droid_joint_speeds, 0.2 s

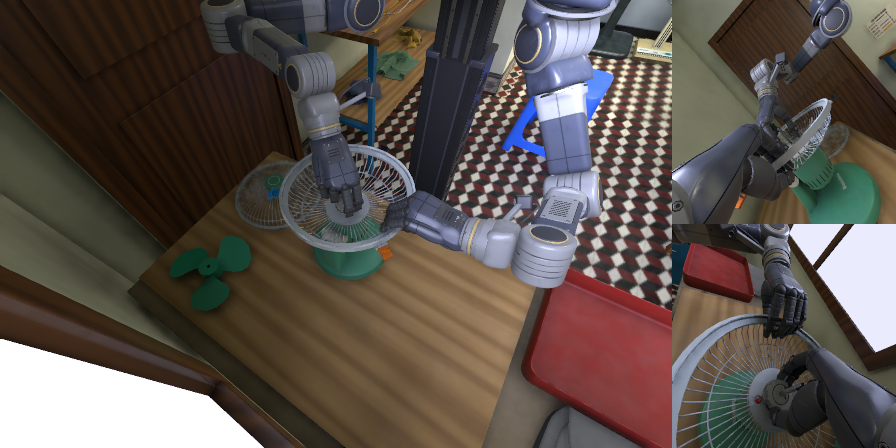R joints 33 93 -89 103 80 -56 23, 465 0 197, 0 1 -100, 62 78 0, 36, tips 14 21 124, 24 71 125, 6 72 125, -9 41 58, -21 40 52. L joints 49 45 -50 83 110 -89 -71, 465 114 200, 4 -62 -78, 4 78 -62, 0, tips 15 -37 124, 21 -49 124, 4 -51 124, -14 -51 123, -28 -64 109. Torso joints 567. Base. Camera 788 240 686, -44 -38 -82, -56 82 -8

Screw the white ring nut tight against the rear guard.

[-0.34, 0.23, -0.14, 0.31, -1.00, -0.65, 2.40, 0.78, 0.000, 0.000, 0.000, 0.000, 0.000, 0.000, 0.000, 0.000, 0.000, -0.005, 0.003, -0.004, -0.002, 0.005, -0.003, 0.01, 0.00, 0.00, 0.01, 0.00, 0.00, 0.00, 1.00, 0.000, 0.000, 0.000, 0.000, 0.000, 0.000, 0.000, 0.000, 0.000, 0.000, 0.000, 0.000, 0.000, 0.000, 0.000, 0.000, 0.000, 0.000, 0.00]
